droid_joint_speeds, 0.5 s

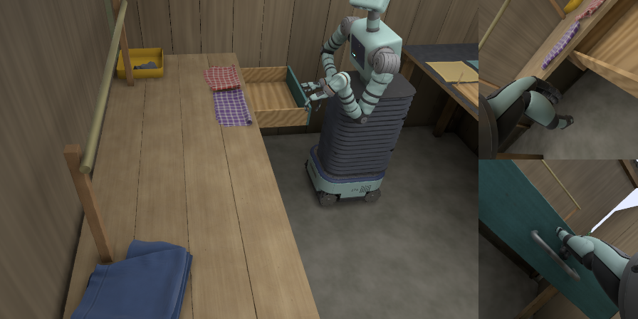R joints 16 44 -76 125 -32 -98 124, 341 -136 697, 60 0 -80, 80 0 60, 0, tips 54 80 67, 19 68 88, 4 69 93. L joints 19 0 12 143 53 -134 46, 428 253 846, 11 0 -99, -99 -2 -11, 36, tips 13 -15 104, 18 -64 105, 3 -64 105. Torso joints 170. Base. Camera 1062 1789 1893, -13 -74 -66, -99 14 4

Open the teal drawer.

[-0.01, 0.01, 0.05, 0.15, 0.06, -0.04, -0.12, 1.00, 0.000, 0.000, 0.000, 0.000, 0.000, 0.000, 0.000, 0.002, 0.001, 0.00, 0.00, 0.00, 0.00, 0.00, 0.00, 0.00, 0.55, 0.000, 0.000, 0.000, 0.000, 0.000, 0.000, 0.000, 0.000, 0.000, 0.000, 0.000, 0.000, 0.000]
